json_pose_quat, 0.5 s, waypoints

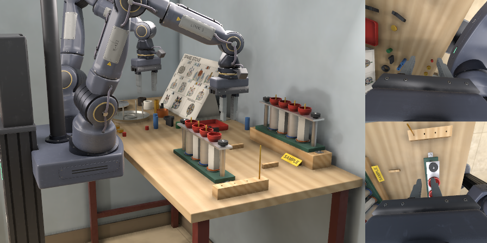R 425 -383 198, -1 -1 -100, -100 0 1, 23. L 332 87 207, 0 0 -100, -96 -27 0, 57. Base. Camera -265 -1573 549, 40 88 -26, 91 -41 0
{"right": {"position": [0.425, -0.383, 0.198], "rotation": [0.005, 0.708, -0.707, 0.001], "gripper": 0.023}, "left": {"position": [0.332, 0.087, 0.207], "rotation": [0.000, -0.796, 0.605, -0.002], "gripper": 0.057}, "base": [0.000, 0.000, 0.000]}

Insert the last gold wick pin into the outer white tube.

{"right": {"position": [0.460, -0.507, 0.174], "rotation": [0.001, 0.708, -0.706, -0.002]}}
